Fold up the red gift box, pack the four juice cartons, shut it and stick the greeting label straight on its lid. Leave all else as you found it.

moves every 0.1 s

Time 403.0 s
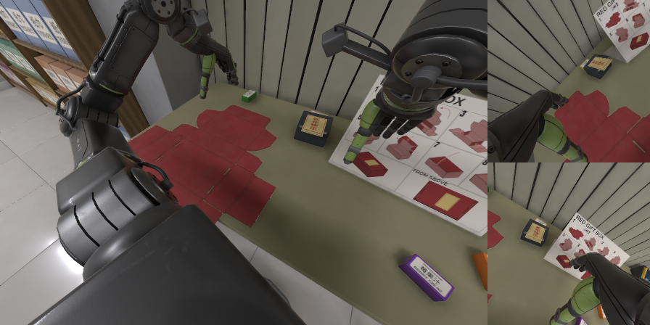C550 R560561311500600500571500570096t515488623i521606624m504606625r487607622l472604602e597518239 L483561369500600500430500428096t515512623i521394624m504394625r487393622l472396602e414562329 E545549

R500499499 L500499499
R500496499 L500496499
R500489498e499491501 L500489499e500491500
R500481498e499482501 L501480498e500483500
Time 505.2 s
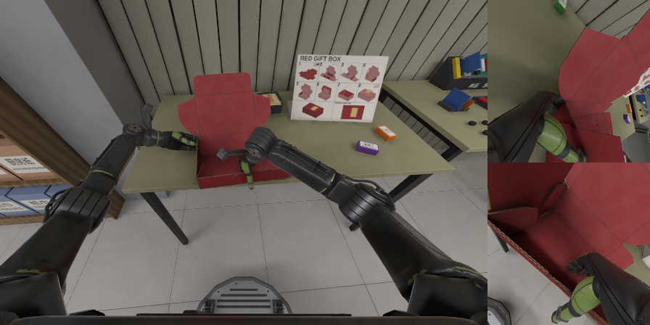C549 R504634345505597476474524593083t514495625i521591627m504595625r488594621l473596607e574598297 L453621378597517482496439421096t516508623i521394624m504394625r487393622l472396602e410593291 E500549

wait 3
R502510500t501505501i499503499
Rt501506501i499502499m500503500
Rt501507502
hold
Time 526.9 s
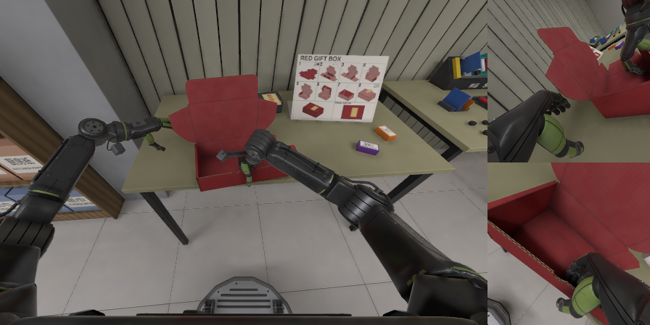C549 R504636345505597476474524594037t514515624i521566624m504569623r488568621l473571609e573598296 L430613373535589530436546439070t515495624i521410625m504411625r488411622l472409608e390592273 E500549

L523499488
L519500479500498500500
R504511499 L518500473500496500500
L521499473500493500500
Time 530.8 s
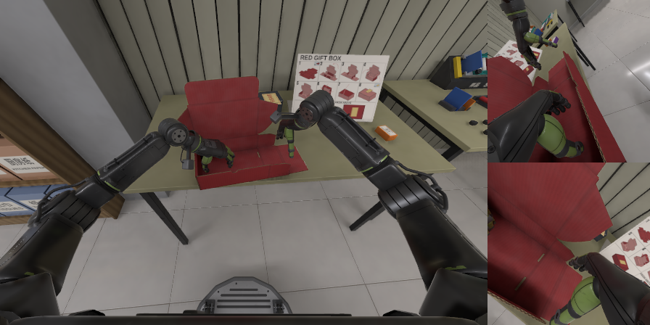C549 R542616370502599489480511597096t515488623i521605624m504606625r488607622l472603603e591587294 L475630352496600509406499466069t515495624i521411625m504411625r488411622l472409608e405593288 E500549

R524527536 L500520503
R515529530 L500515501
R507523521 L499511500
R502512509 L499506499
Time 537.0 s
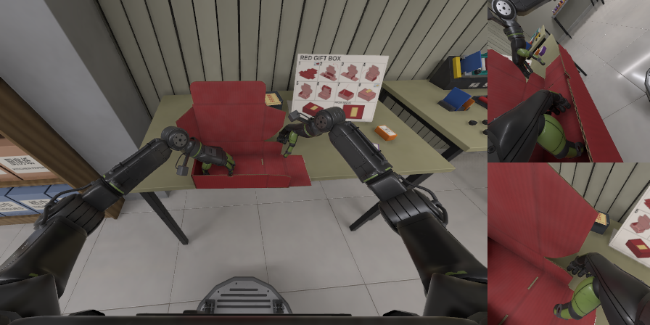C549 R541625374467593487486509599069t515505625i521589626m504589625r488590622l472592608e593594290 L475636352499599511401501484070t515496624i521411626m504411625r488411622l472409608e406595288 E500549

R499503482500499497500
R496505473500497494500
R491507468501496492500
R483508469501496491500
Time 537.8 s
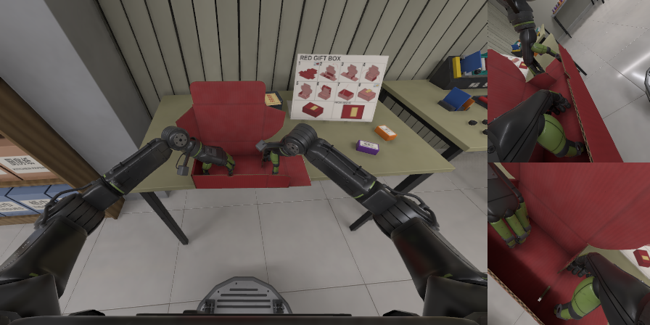C549 R525630355496599489478510597070t515504625i521589625m504589625r488590622l472592608e591598288 L475636352498599511401500484070t515496625i521411625m504411625r488411622l472409608e406595288 E500549

R463500507502495492500 Li500501500
R469498512501496496500
R479497512500497498500e480491514 Lt498495500
R493494506i499501500
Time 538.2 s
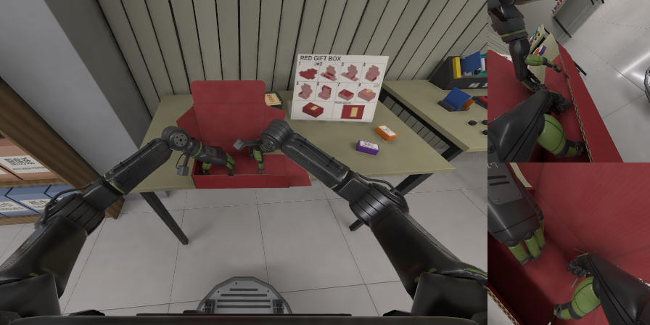C549 R514630359503599490473510596069t515504625i522588625m504589625r488590622l472592608e579596296 L475636352498599511401500484070t515496624i521410625m504411625r488411622l472409608e407595288 E500549

R505489499500500500500m500501500
R515480491500502501500
R522472486 Li500503501
R521467486m500501500
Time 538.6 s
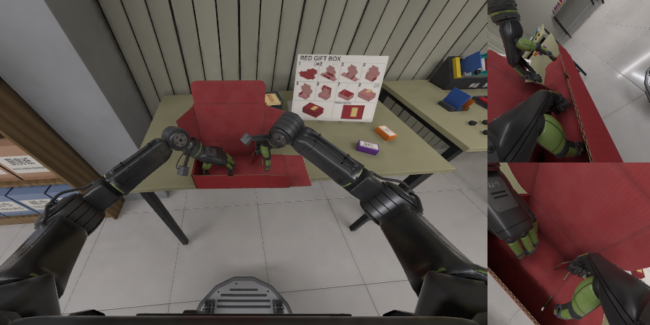C549 R521620355502600490475510596070t515504625i521589626m504589625r488590622l472592608e584594295 L475636352498599511401500484070t515496624i521410625m504411625r488411622l472409608e407595288 E500549

R518466486500498500500
R520476474501491501500 Lt499495500
R525490459502484501500 Li501502500
R529499449503479502500
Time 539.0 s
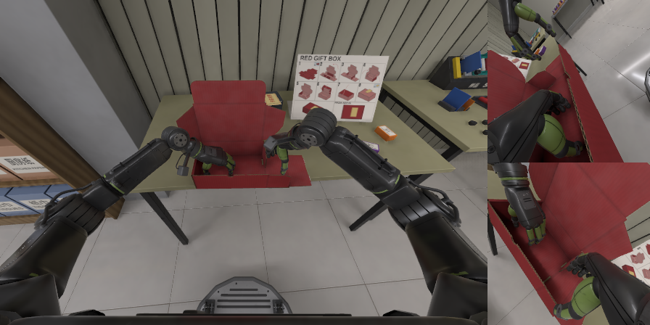C549 R530612341502600494459506591070t515504625i521589626m504590625r488590622l472592608e597592289 L475636352499599511401500484068t514494624i521411625m504411625r488411622l472409608e407595288 E500549

R530502446504476503500 Lt500497500
R530505446503476502500
R527510450503478502500 Lt501498500
R517521467502485502500
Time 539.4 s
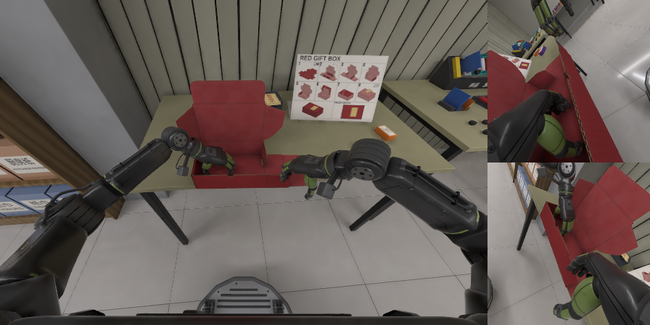C549 R542615320500600501431500573070t515504625i521589626m504590625r488590622l472592608e619589267 L474636352499599511401500484069t514495624i521411625m504411625r488411622l472409608e406596288 E500549

R508531484500492501500
R503531495
R501524500 Lt502498501
R499513501
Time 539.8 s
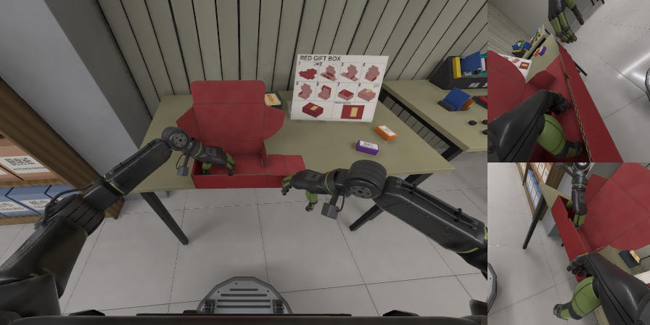C549 R543627317500600500428500570070t515504625i521589626m504590625r488590622l472592608e622589258 L475636352498599511401500484069t514495624i521411625m504411625r488411622l472409608e406596288 E500549

Lt502499501
hold
Lt503499501
hold
Lt503500500
hold
R498500501
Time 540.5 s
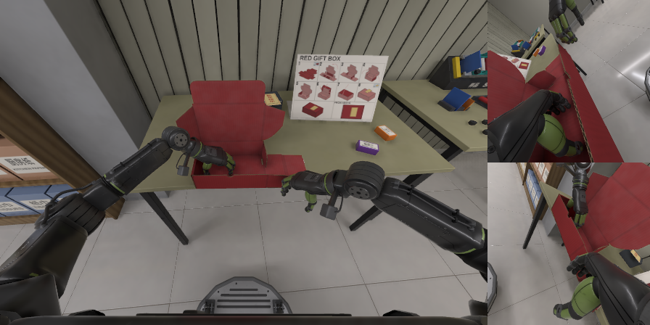C549 R543627317500600500428500570070t515504625i521589626m504590625r488590622l472592608e622590258 L475636352498599511401500484069t514495625i521411625m504411625r488411622l472409608e406595288 E500549

Lt503500500
Li500501501
hold
hold
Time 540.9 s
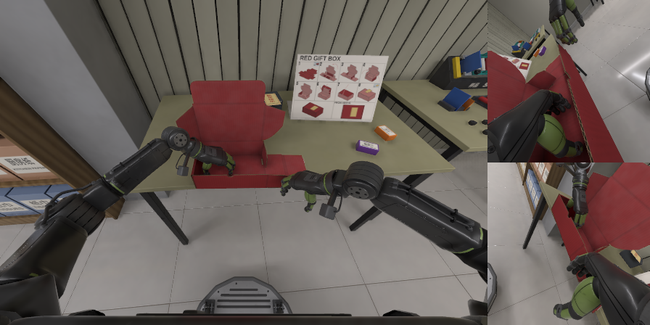C549 R543628317500600500428500570070t515504625i521589626m504590625r488590622l472592608e622590258 L475636352499599511401501485069t514495624i521412626m504411625r488411622l472409608e406595288 E500549

R502502507 L497510498499500501500t504501500
R504506516 Li501500500
R504508526500499500500
R503508533500498500500
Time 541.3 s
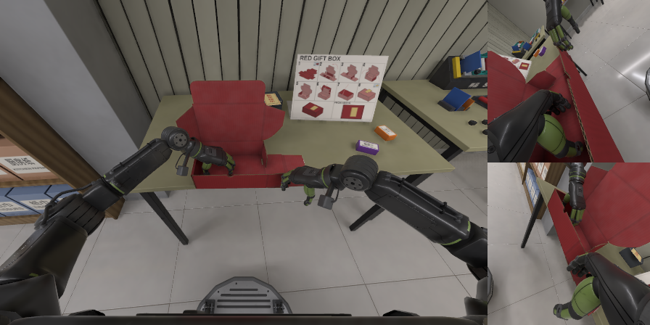C549 R545630326500600500427500569070t515504625i521589626m504590625r488590622l472592608e620592260 L474636352499599511401501485069t515495624i521411626m504411625r488411622l472409608e406595288 E500549

R500504537500495500500
R495501537500492500500
R489499536501489500500
R484499534501486500500 Lt504502501i500499500
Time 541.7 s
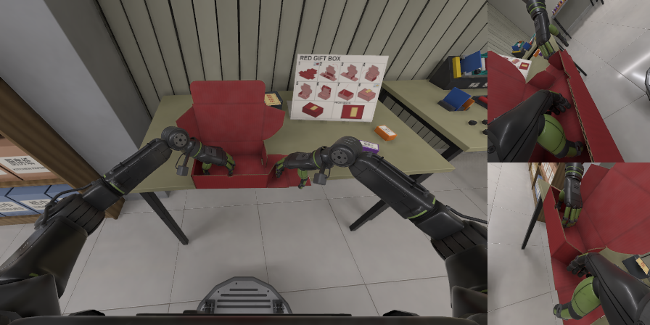C549 R542631342499600500418500558070t515504625i521589626m504589625r488590622l472592608e612594271 L474636352499599511401501485069t515495624i521411626m504411625r488411622l472409608e406595288 E500549

R477499528500482499500
R471498521501481499500
R466499511501480500500 Lt504502500
R465499500500480500500
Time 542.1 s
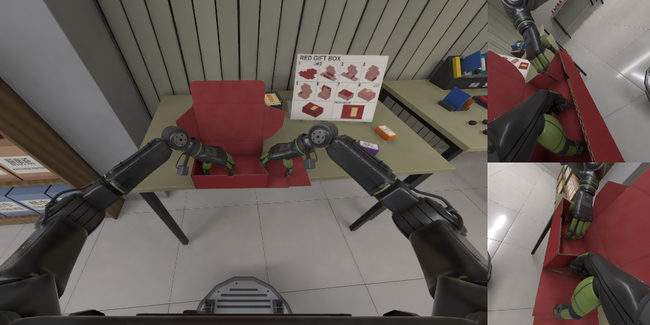C549 R529631349500600499405500531070t515504625i521588626m504590625r488590622l472592608e599595285 L475636352498599511401500485069t515495625i521411626m504411625r488411622l472409608e406595288 E500549

R467499488500484500500 Lt504503500i499499500
R474499481501489500500i500501500
R483499482501493500500i501501500 Lt504503500
R492497491 Li499499500
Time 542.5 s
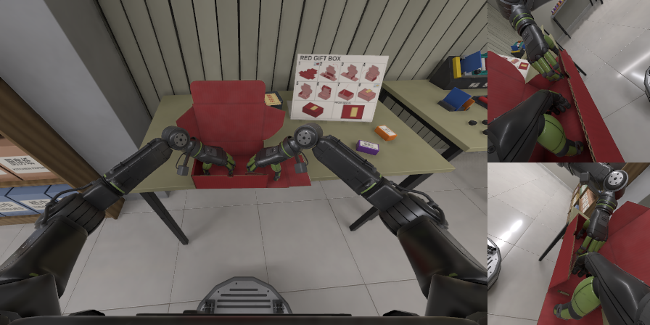C549 R520631343500600500401500517070t515504625i521589626m504590625r488590622l472591608e594596288 L475636352498599511401500485069t515495625i521411626m504411625r488411622l472409608e407595288 E500549

R503489504500502500500i501501500e503492504
R511480513500504500500 Lt504504499
R516472516500506500500
R516467514499507500500
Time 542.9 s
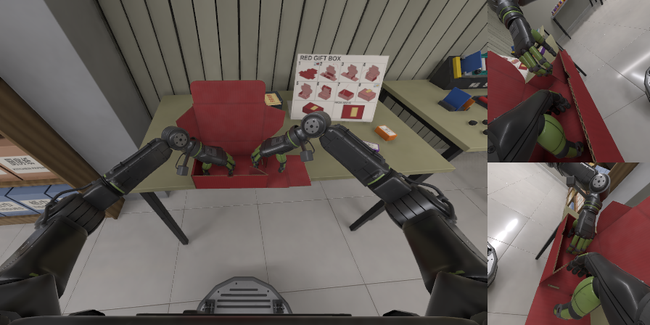C549 R525621348500600500403499523070t515504625i521589626m504590625r488590622l472591608e595591290 L475636352499599511401500485070t516496624i521411625m504411625r488411622l472409608e407595288 E500549

R512469509500506500500 Li500498500
R507476504500504500500
R503487501i499500500 Lt502502501
hold
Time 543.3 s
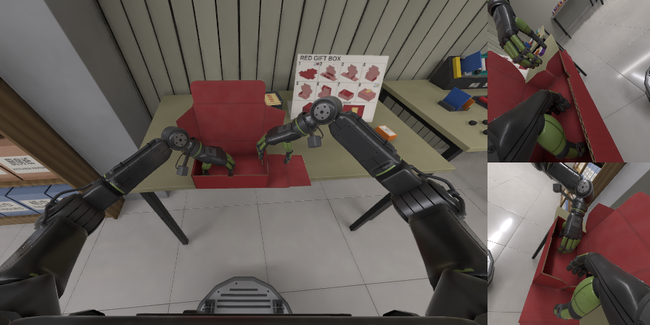C549 R528613350499600500404499528070t515504625i521590626m504590625r488590622l472591608e597587292 L475636352499599511401500485071t517497624i521411625m504411625r488411622l472409608e406595288 E500549

Lt501501501
Lt500501500
R499499500
hold
Lt499500500i500499500
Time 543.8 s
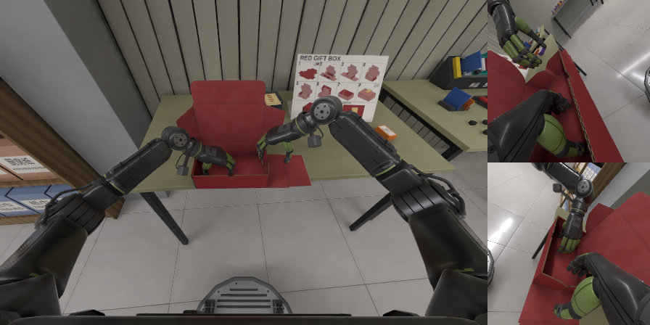C549 R527613350499600500404500528070t515504625i521590626m504590625r488590622l472591608e597587292 L475636352498599511401500485071t517497624i521411625m504411625r488411622l472409608e407595288 E500549

R506501496501501501500 L498510498
R516502490502502504500
R531504483503504508500 Lt498499500
R545506476504507512500
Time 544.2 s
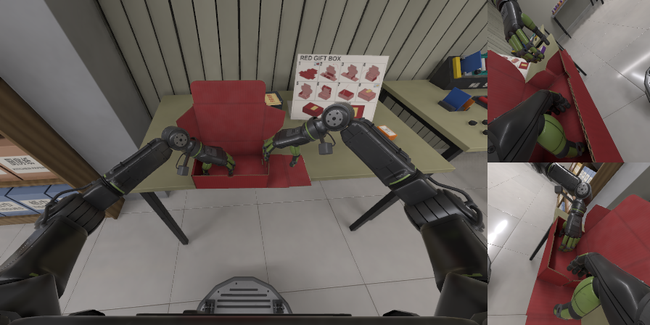C549 R535614346493600503405493531070t515504625i521590626m504590625r488590622l472591608e605589284 L475636352498599510401500484071t517497624i521410625m504411625r488411622l472409608e407595288 E500549

R552509471505508514500
R552510470505508515500 Lt498499501
R540515473506508515500e536487434 Lt498498501
R522524477508510515500e524488443 Lt498498501i501499500
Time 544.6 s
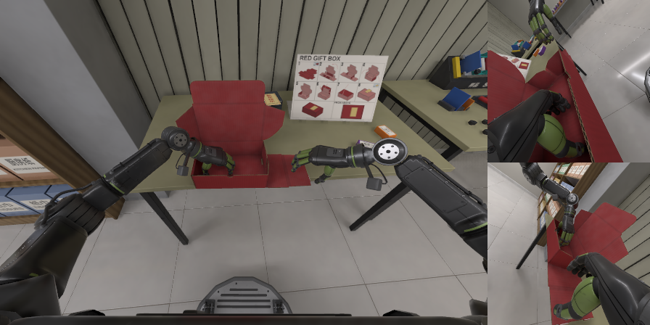C549 R554619334473595514414469541070t515504625i521590626m504590625r488590622l472591608e624588255 L474636352498599511401500484071t516497625i520411625m504411625r488411622l472409608e406595288 E500549

R508532481509511516500e511500451
R499538483510512516500 Li501501500
R495541485510513516500 Lt499492500i501505500m500502500
R494545486510513516500 Lt500485500i500508501m500504500
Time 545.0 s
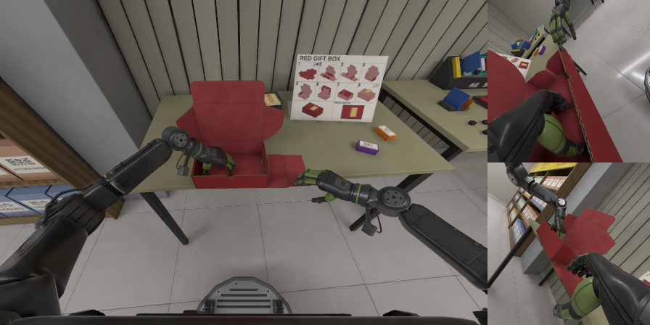C549 R555634327455582534433443548070t515504625i521590626m504590625r488590622l472591608e623596234 L474636352498599511401499484071t516497625i520411625m504411625r488411622l472409608e406595288 E500549

R495548487511512515500 Lt500482500i500510501m500505500
R495546494511508513500 Lt500484500i500509501m500503500
R496542504509504510500 Lt500490500i501507500m500499500
R496530516506501507500e467525515 Lt501495500i501503500
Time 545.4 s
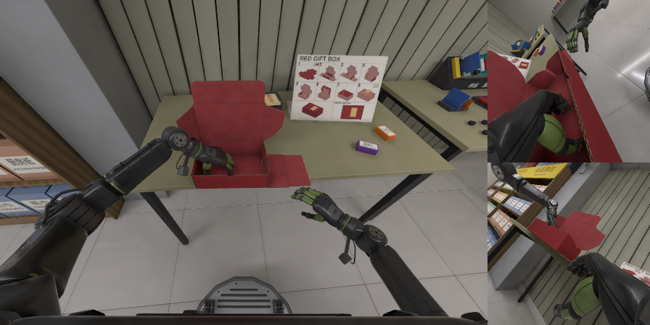C549 R554653325445565552453424545070t515504625i521590626m504590625r488590622l472591608e597621221 L474636352498599511401500484061t515490625i520413626m504415625r488411622l472409608e406595289 E500549

R496518524503500503500 Lt501498500i501501500m500497500
R498509523 Lt500501500
R499504518500500500500 Lt500502500i500499500m500498500
R499501510 Li500498500
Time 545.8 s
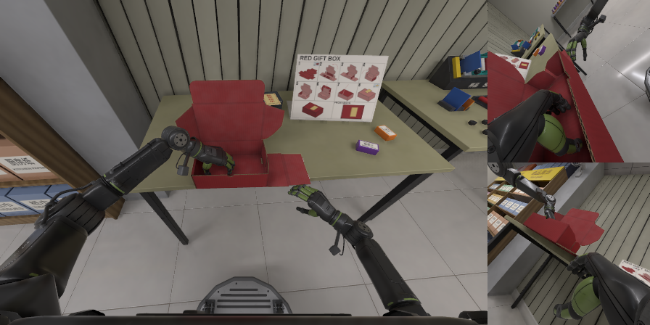C549 R553658333442561554456421542070t515504625i521590626m504590625r488590622l472591608e592624230 L474636352498599511401500484062t515490625i520414625m504412625r488411622l472409608e406595288 E500549

R499500504 Lt500503500i501498500
hold
Lt500503500i501497500
Lt500504500m500499500
R500494500r499500499
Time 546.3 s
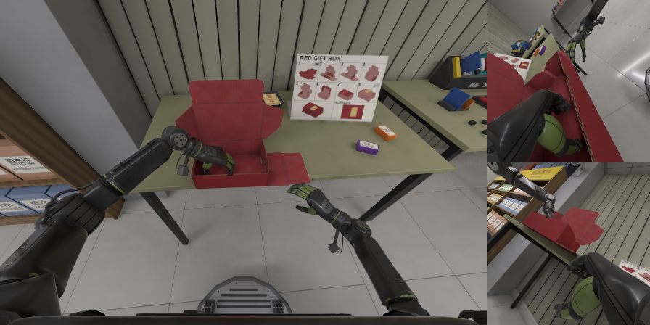C549 R553658334443561554456421542070t515504625i521590626m504590625r488590622l472591608e592625231 L474636352498599511401500484063t515491625i520414625m504412625r488411622l472409608e406595288 E500549

R500488500
R499480501
R499474501500499500500
R500474503500497500500
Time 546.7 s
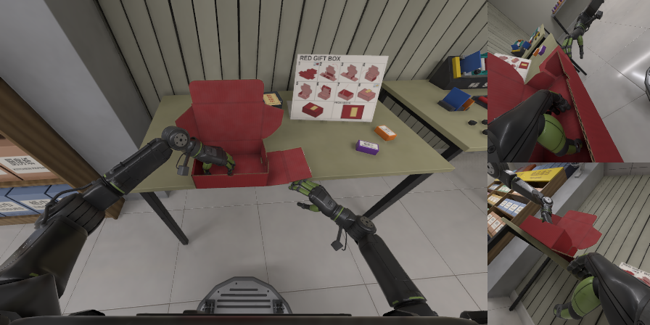C549 R552650334442561554455421542070t515504625i521590626m504590625r487589621l472591608e596623229 L474636352498599511401500484063t515491625i520414625m504411625r488411622l472409608e406595288 E500549

R501476507500495500500r500501500e517489512
R500476514500490500500
R498475520500486500500
R495472521500485500500
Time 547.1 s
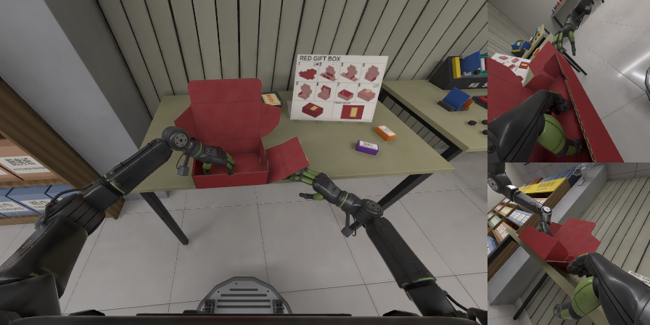C549 R552640339435561545450421535069t515504625i521590626m504588625r487590621l472591608e602618239 L474636352498599511401500484065t514492625i520413625m504411625r488411622l472409608e406595288 E500549

R490466521499485499500
R486463522499484497500
R483463522498483495500
R480466523498480494500
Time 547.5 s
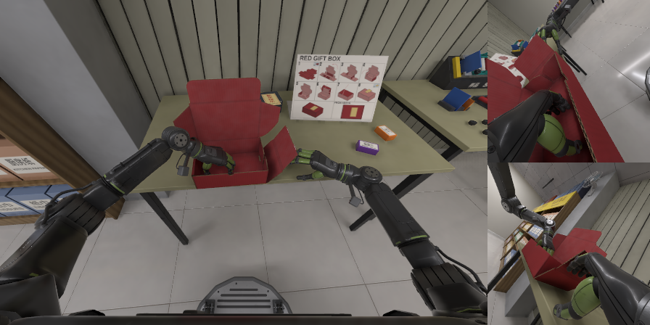C549 R547625348429564527440423523069t515504625i521588626m504590625r487590621l472591608e604611260 L474636352498599511401500484065t514492625i520413625m504411625r488411622l472409608e406595288 E500549

R478469523498478492500
R475472521499478491500i501502499
R474477517500480492500i501503499
R475483510500487494500
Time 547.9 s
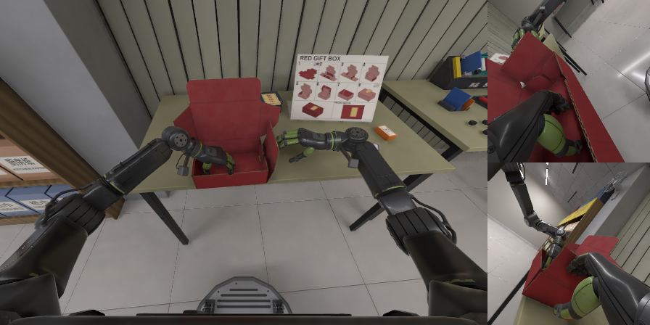C549 R537614356432573503427432503069t515504625i521588625m504590625r487590621l472591608e595599285 L474636352498599511401500484065t514492625i520413625m504411625r488411622l472409608e406595288 E500549

R476489504500494495500e489488518
R477496500500498497500i500503500e494496508
R478501499500499498500
R478506499500500499500
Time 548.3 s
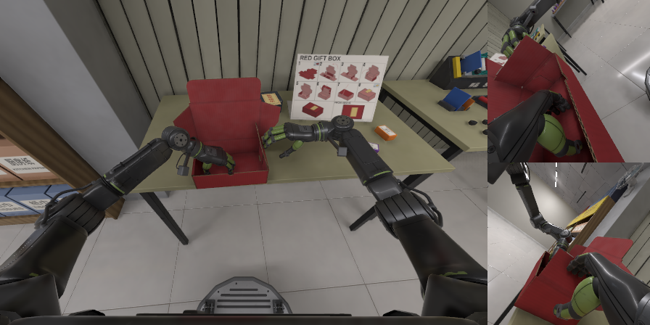C549 R528612357436577498424436498070t515504625i521589625m504590625r487590621l472591608e591596290 L474636352498599511401500484065t514492625i520413625m504411625r488411622l472409608e406595288 E500549

R479508499
R481512499500501498500
R483516499500500496500
R487518499501500494500i499502500
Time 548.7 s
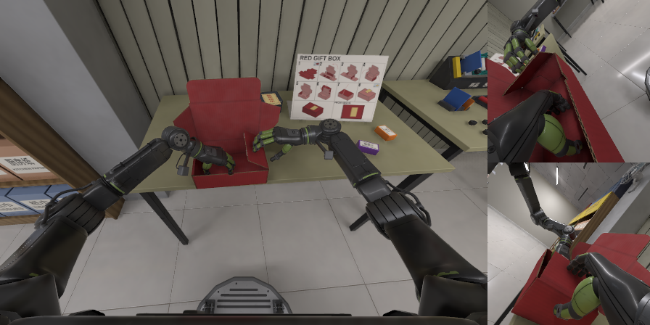C549 R520617357438578498422438498071t515504625i521591625m504589625r487590621l472591608e587598291 L474636352498599511401500484065t514492625i520413625m504411625r488411622l472409608e406595288 E500549

R491519500501500492500i499499501
R494516500500500492500m500500501
R497512500500501494500i500498500
R499507500
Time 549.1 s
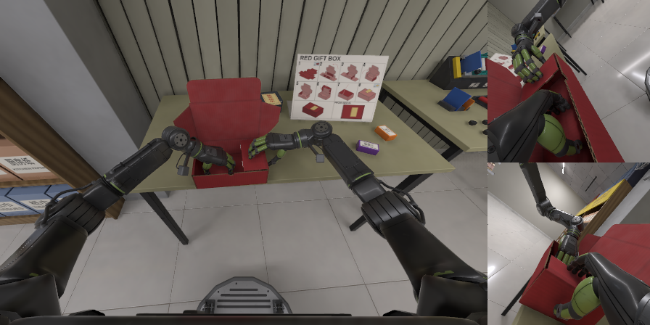C549 R518624357446584499416446498071t515504625i521590626m504590625r487590621l472591608e585599291 L475636352498599511401500484065t514492625i520413625m504411625r488411622l472409608e407595288 E500549

R500502500500500499500
Ri500499500
hold
R499500500500500499500t500503500i500494500r500494501l500496501
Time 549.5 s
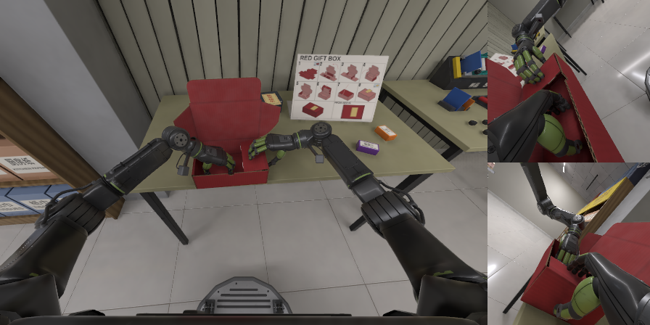C549 R518625357446584499416446498071t515504625i521590625m504590626r487590621l472591608e585599291 L475636352498599511401500484065t514492625i520413625m504411625r488411622l472409608e407595288 E500549

R499501501500500498500i500499500l500495501
R499502502501499497500t500504500r500494500l500495500
R498503503501498496500t500503500m500501500r500495500l500496500
R497504505501498495500t500503500r500501500l500496500
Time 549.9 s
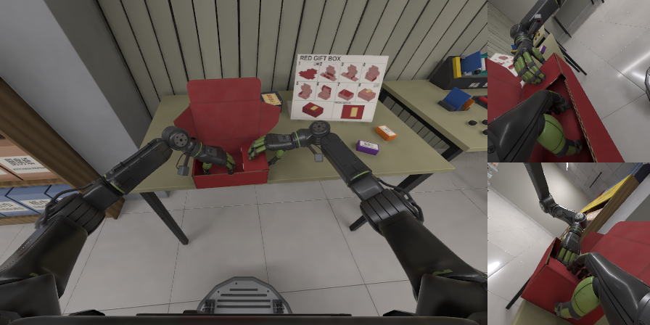C549 R518626358450586499414450496066t515508625i521589625m504590626r487584622l473585609e584597293 L475636352498599511401500484065t514492625i520413625m504411625r488411622l472409608e407595288 E500549

R497504506501498494500t500503500r500501500l500495500
R497504506501498493500t500504500r500502500l500495500
R497505505502498494500l500496500
R497505505502498494500t500503500l500495500
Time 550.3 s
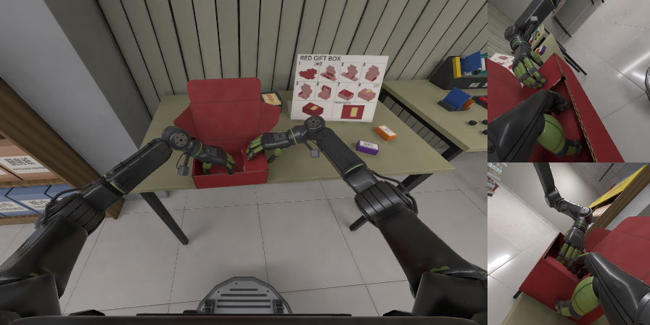C549 R517628360457590499410457492063t515512625i521590625m504591626r488586621l473579609e581594296 L475636352498599511401500484065t514492625i520413625m504411625r488411622l472409608e407595288 E500549

R497505505501499493500t500503500
R498505504502499492500t499503500l500496500
R499506503503500490500t499504500l500495500
R500506501503501488500l499500500
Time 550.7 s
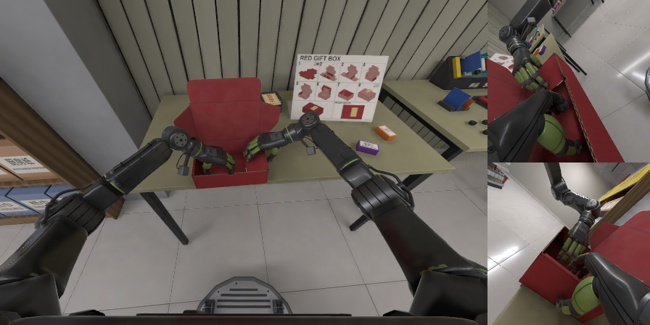C549 R517630362468595501406469489060t515515625i521590625m504591626r488586621l473574609e579592299 L475636352498599511401500484065t514492625i520412625m504411625r488411622l472409608e407595288 E500549

R501507500503501488500t500503500
R502507499503501488500t500503500l499502500e506493502
R502506499503501487500t500503500e505493502
R502505499503501487500t500503500e502494502
